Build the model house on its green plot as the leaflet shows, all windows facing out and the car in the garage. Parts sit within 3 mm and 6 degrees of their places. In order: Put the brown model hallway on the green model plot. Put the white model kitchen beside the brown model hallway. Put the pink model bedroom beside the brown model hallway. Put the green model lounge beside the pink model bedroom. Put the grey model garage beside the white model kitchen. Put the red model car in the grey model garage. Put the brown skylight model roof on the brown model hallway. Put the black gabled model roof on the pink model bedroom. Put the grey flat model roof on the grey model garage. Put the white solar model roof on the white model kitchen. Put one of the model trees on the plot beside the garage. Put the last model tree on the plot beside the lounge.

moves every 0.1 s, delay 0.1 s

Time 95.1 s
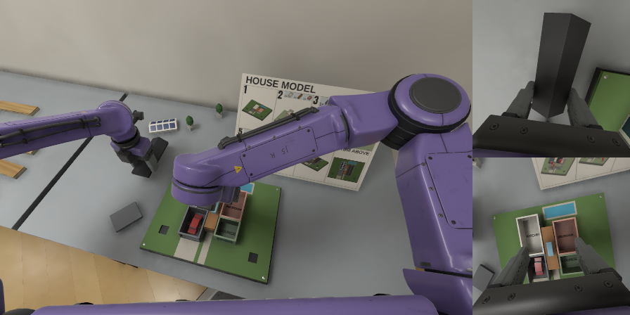C555 R486625312506594534597503476080e562559310 L424649345500600501597500477057e379562281 E499555

R528440508497499506500 L520478493502475499500
R535448510496499508500 L520480492503475499500
R543458512496499508500 L520482492503475499500
R552471515497499508500 L521484492503475499500e504488499
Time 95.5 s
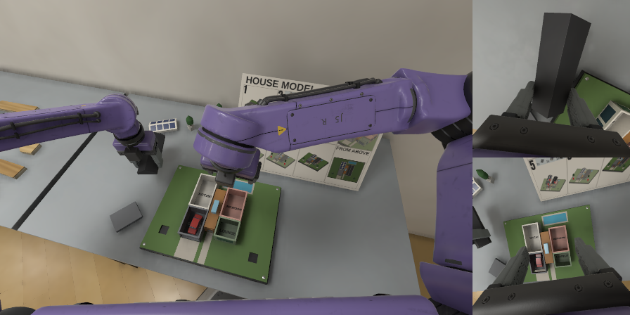C555 R495606314498595531597509477080e577552306 L430642342500600504600499505057e380556280 E499555

R558482517497499506500 L520487493503475499500
R563492518499500502500 L520490493503475498500
R566499519500500499500 L520492493503475497500
R567504519501500497500 L520494493503475497500
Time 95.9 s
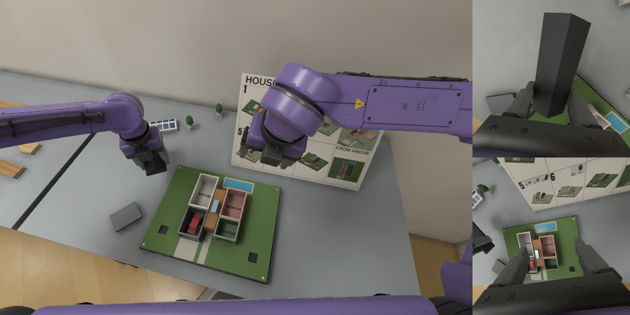C555 R513600320492595529596515478080e598555296 L436638340500600508595497532057e381552280 E499555

R566508519501500496500 L520495492503476497500
R561510517 L520497492503476497500
R554510515 L520498492502476496500
R540507511 L520499492502475496500
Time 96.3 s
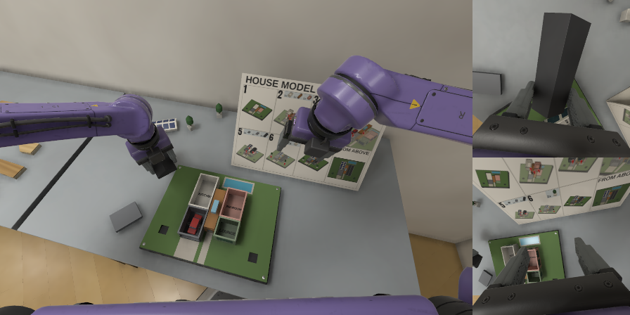C555 R534602326494595530597512478080e614559282 L443637337501599511582493557057e384548281 E499555

R527505508499501499500 L519499492502475496500e510491504
R515502504 L519499492502475496500
R507501502 L519500492501476495500
R502500501500500500500 L520500492501476495500
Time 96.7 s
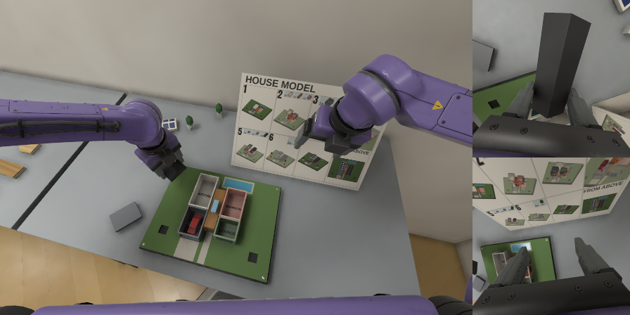C555 R543603328495596529597511478080e619562275 L449636335502599514563488577057e388544282 E499555

L520500492500476495500
R500500500 L520499492500475495500
L520499492499475495500e516490506
L520499491499475496500e517490507
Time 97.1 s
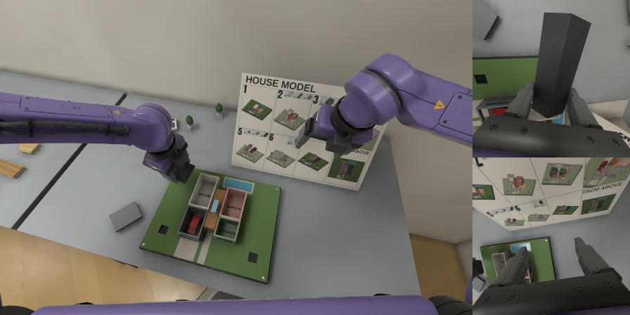C555 R543603329495596529597512478080e620562274 L456636332504599515539485591057e392540284 E499555

L520500491498476496500
L520500491498476496500
L520500491497476496500
L520499491497475496500
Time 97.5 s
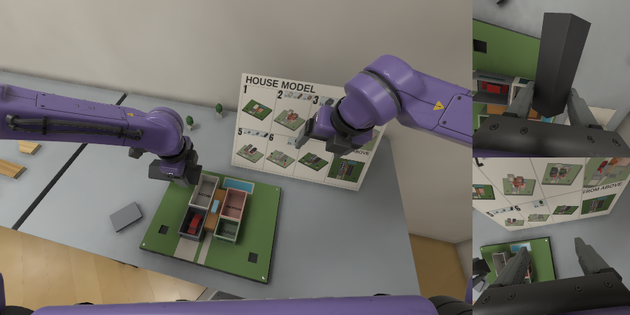C555 R543604328495596529597511478080e620562274 L462636330504599514512486598057e398537286 E499555

L520500491497475497500
L520500491496475497500
L519500491496476498500e522492505
L519499491496476498500
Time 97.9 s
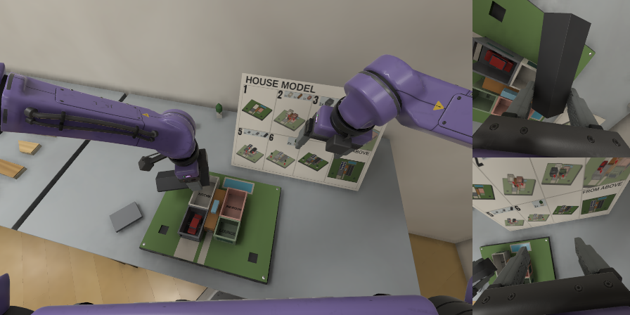C555 R543604328495596529597511478080e620562274 L469637327504599511484490598057e406533288 E499555

L519499491496476498500
L519499491496475498500
L520500490496475499500
L520500490496475499500
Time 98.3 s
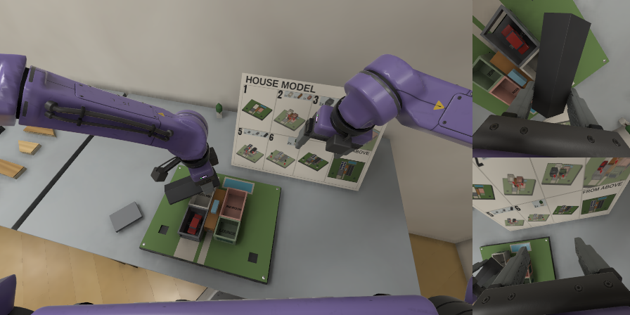C555 R543604328495596529597511478080e620562274 L475636324504600508457495590057e413531289 E499555

L520500491496476500500e526493502
L519500491496476500500e525494501
L519500491497475500500e525495500
L519501491497475500500
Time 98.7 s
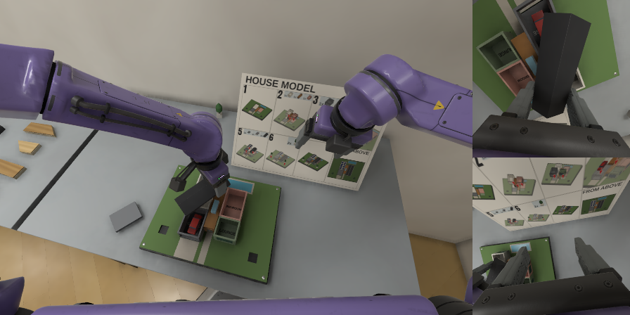C555 R543604328495596529597512478080e620562274 L481636321502600504434498575057e421528290 E499555

L519501491498475500500
L519503491498475500500
L519505491498475501500
L519507491498476501500
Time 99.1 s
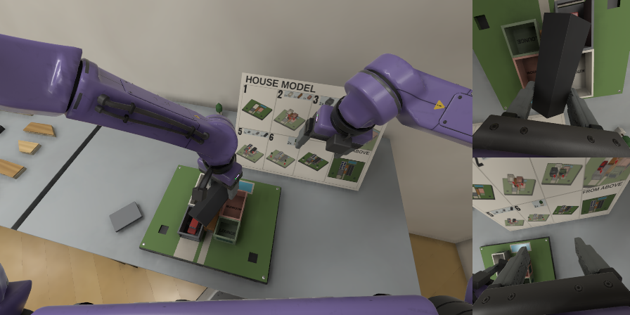C555 R543603328495596529597512478080e620562275 L487637318501600502416500554057e430526289 E499555

L518508492499477500500
L515510493499481500500
L512512495499485500500
L508511496499490500500
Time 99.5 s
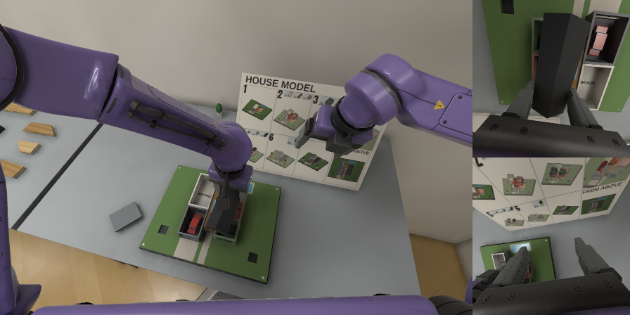C555 R543603328495596529597512478080e620562275 L493640316500600501405500531057e440525288 E499555

L504509498
L502506499
L500503499500499500500
hold
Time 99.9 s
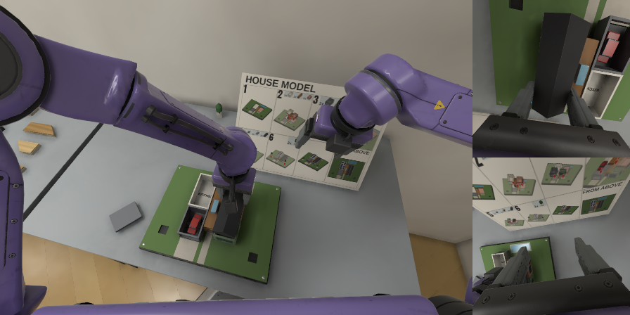C555 R543603328495596529597512478080e620562274 L495643315500600500403500525057e444526289 E499555

hold
hold
L500502500
L501503499e499503503
L501504499500499499500
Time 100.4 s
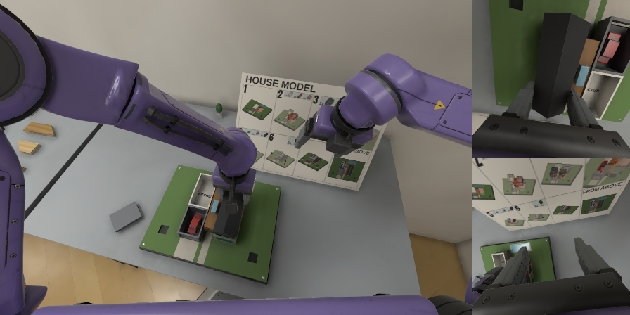C555 R543603328495596529597512478080e620562274 L495643315500600500403500525057e444526289 E499555

L500504499
L500505500
L499505500500500500500
hold
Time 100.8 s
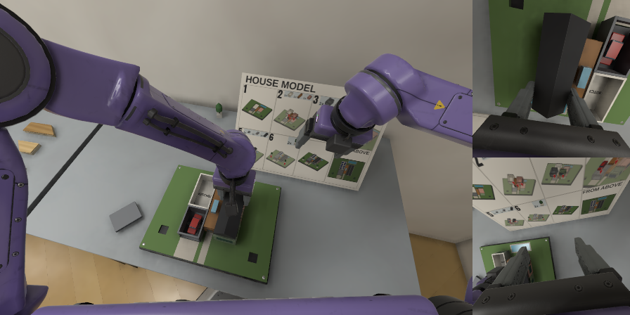C555 R543603328495596529597512478080e620562274 L495645315501600500403501524057e444527290 E499555

L500502500
hold
hold
hold
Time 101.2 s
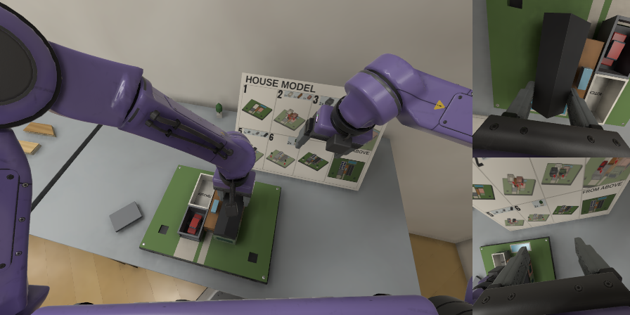C555 R543603329495596529597512478080e620562275 L495646315500600500403500524057e445528290 E499555

L500500500
L500501500500500499500
hold
L500502500500500499510
L500501500500500500509
hold
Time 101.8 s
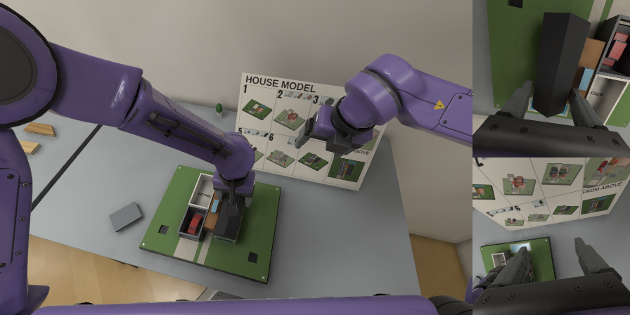C555 R543603328495596529597512478080e620562275 L495646315501600500403501524067e444528290 E499555

L500496500
L499490500
L498481500500501500500
L495473499
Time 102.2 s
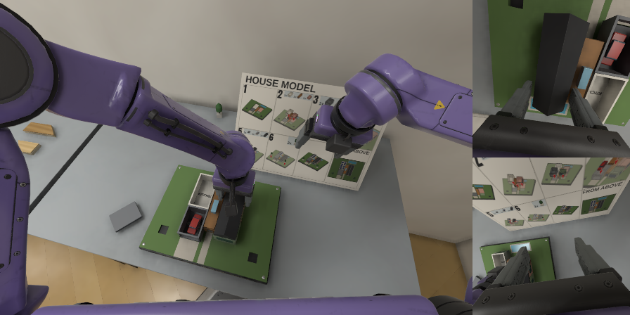C555 R543603328495596529597512478080e620562274 L495644315501600500403501524066e444527290 E499555

L486470498501504499500
L474471498503507499510
L457476497506511498500e454481480
L444482497508514498500
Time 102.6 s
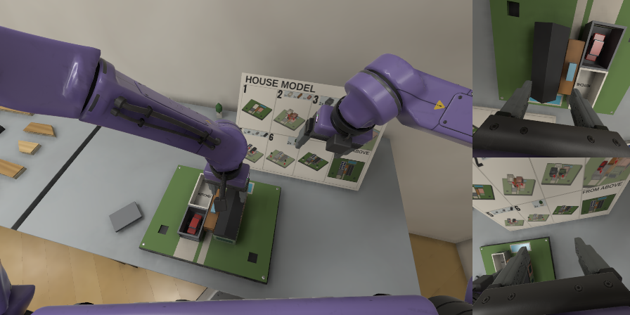C555 R543603328495596529597512478080e619562274 L490635314502600502404501529076e437522286 E499555

L435488497510516498500
L431492498511517499500
L429495500510518501500e443494466
L429497501508518504500e442502468
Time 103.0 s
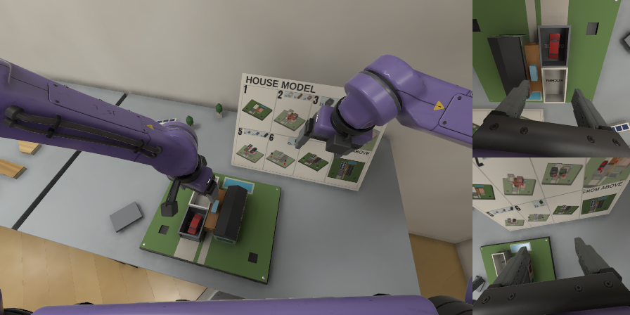C555 R543604328495596529597512478080e620562274 L469631314506599513411499545076e420517277 E499555

L428500500503518506500e440510470
L427503496498518507500e442516471
L428508490494517507500e445522472
L431514486491517506500e450525475
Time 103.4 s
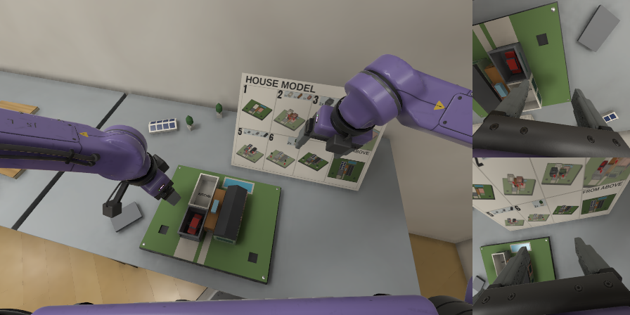C555 R543604328495596529597512478080e620562274 L446631313504599515422493562076e400519266 E499555

L435524484490516505500e457528482
L440532485490515504500e464530489
L447538488492513503500e471530496
L455539492494510502500
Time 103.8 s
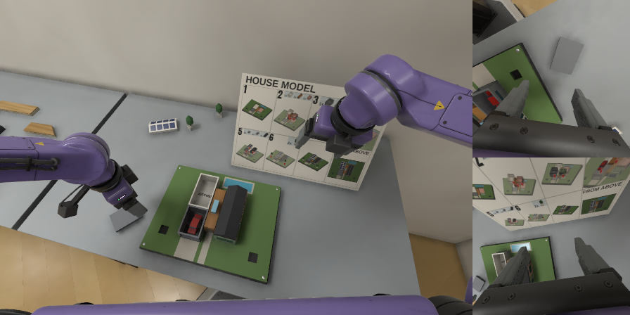C555 R543604329495596529597512478080e620562275 L426638309501600505434497575076e385527259 E499555

L467533495496507502500
L477523497498505501500
L488513498499503501500
hold
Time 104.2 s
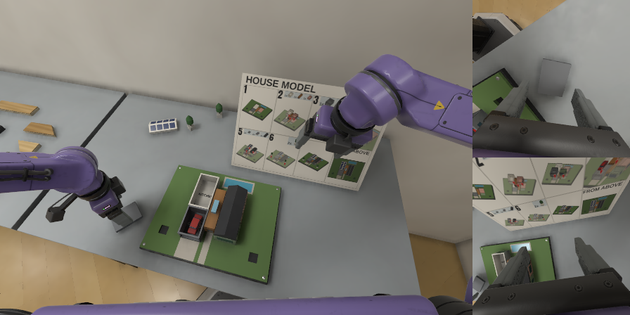C555 R543604328495596529597512478080e620562274 L416648307501600500441500581076e379535259 E499555

hold
hold
hold
L500504500
L500510500
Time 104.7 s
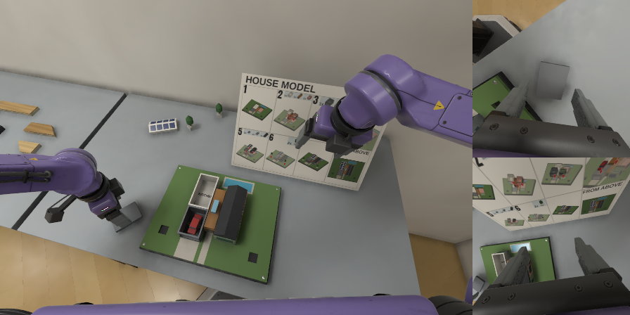C555 R543604328495596529597512478080e620562274 L415649307500600500442500581076e378536259 E499555

L499519500
L499526500e499514517
L499526500e499515517
L499521500e499513513
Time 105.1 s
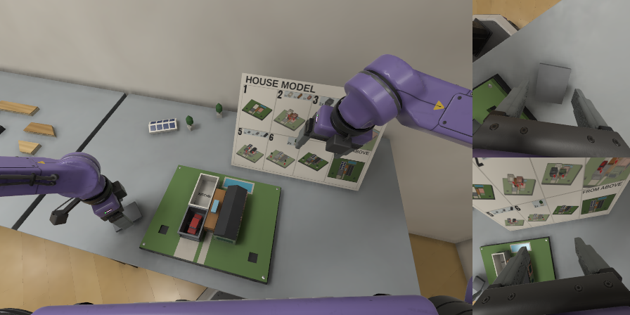C555 R543604329495596529597512478080e620562275 L415654307500600500442500581076e378538263 E499555

L499513500e500508508
Le500504504
hold
L500500500500500500474
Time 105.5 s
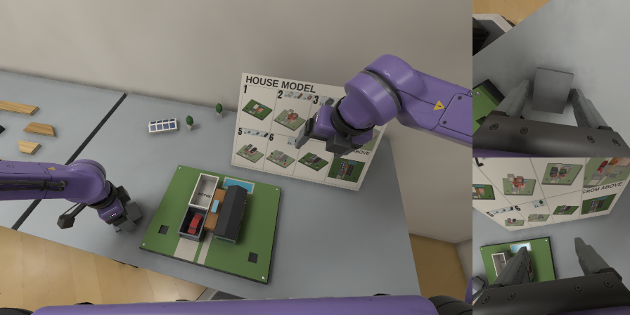C555 R543604328495596529597512478080e620562274 L415660307500600500442500581076e378541266 E499555

L500500500
hold
hold
hold
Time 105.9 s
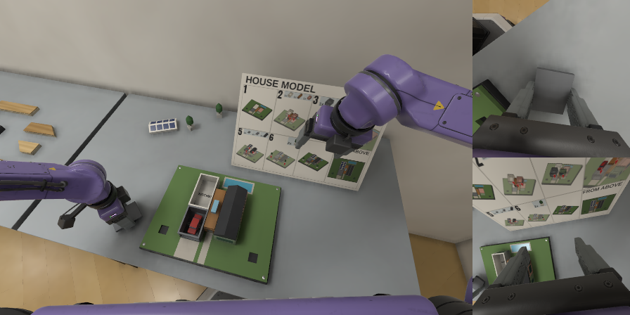C555 R543604328495596529597512478080e620562274 L415660307500600500442500581057e378541267 E499555

L501496500
L502491500500499500490
L507479499500497500500
L513468498501495500500e506481485
L522456499502492500500e511473483
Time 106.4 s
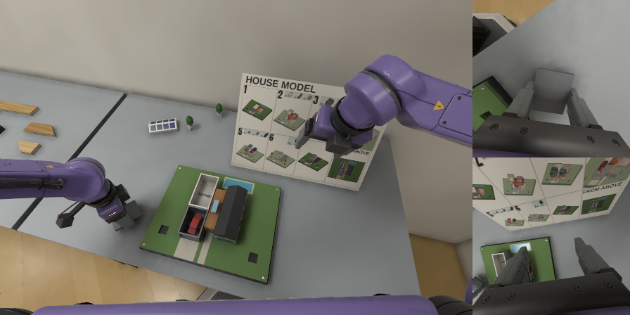C555 R543604328495596529597511478080e620562274 L416656307500600500440500580057e378539265 E499555

L531451500503488500500e516470484
L541454505504484500500e524468495
L549463508505482499500e532470506
L557476509505479498500e540473519
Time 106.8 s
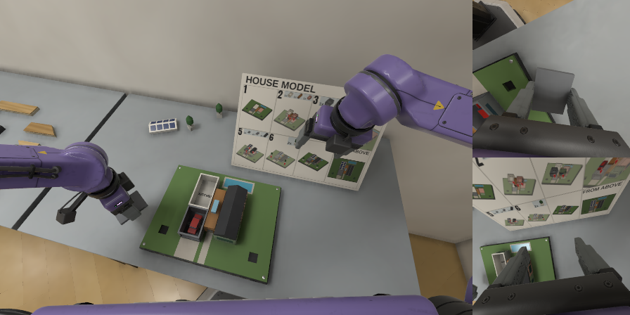C555 R543604329495596529597511478080e620562275 L426641308499600504430497571057e383530261 E499555

L562487506504478497500
L564496495501477497500
L564502484497477497500
L561507475495477497500
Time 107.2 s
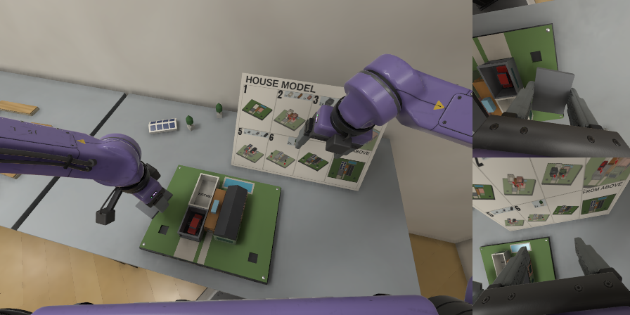C555 R543604328495596529597511478080e620562274 L445637309499600508415495552057e398521268 E499555

L557510473494478498500e554493525
L547514477495481499500
L537515484496485499500
L524514492
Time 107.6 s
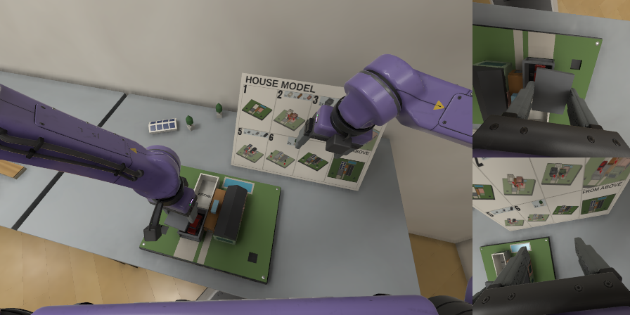C555 R543604329495596529597511478080e620562275 L462640301499600502405498531057e417517276 E499555

L514511496498495499500
L506507498
hold
hold
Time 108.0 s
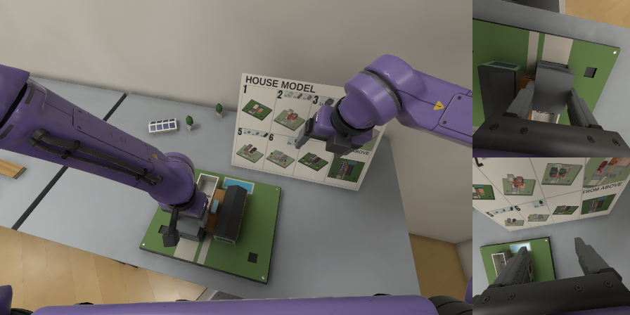C555 R543604328495596529597512478080e620562274 L467643299500600500403500525057e425518280 E499555

hold
L500501501
L500502501
L500503500
L500504500
L500505500
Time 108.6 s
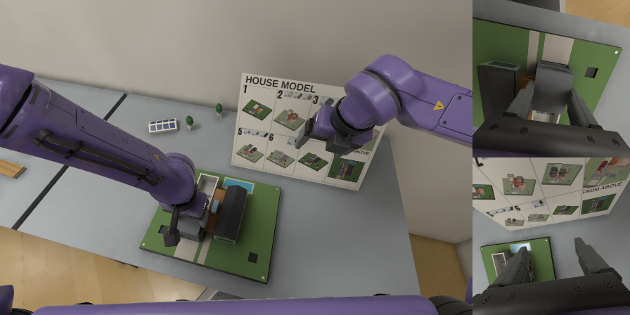C555 R543604328495596529597512478080e620562274 L467644300500600500403500525057e425519281 E499555

L500505500
L500504500
hold
hold
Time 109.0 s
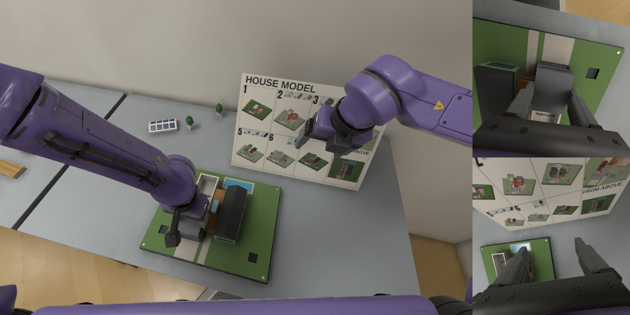C555 R543604328495596529597512478080e620562274 L467646300500600500403500525057e427519282 E499555

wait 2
L500501500
hold
L500502500500500500510
L500501500500500500509
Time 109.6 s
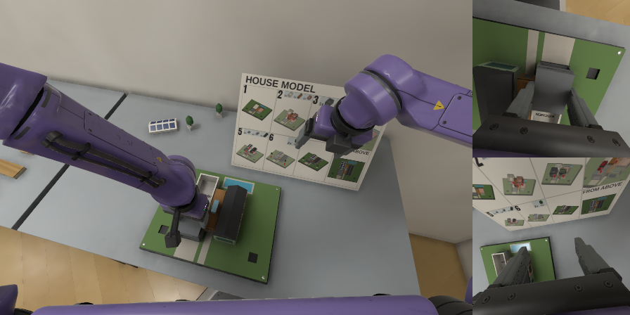C555 R543604328495596529597512478080e620562274 L467646300500600500403500525057e427519282 E499555

hold
hold
hold
L500496499
L499491500
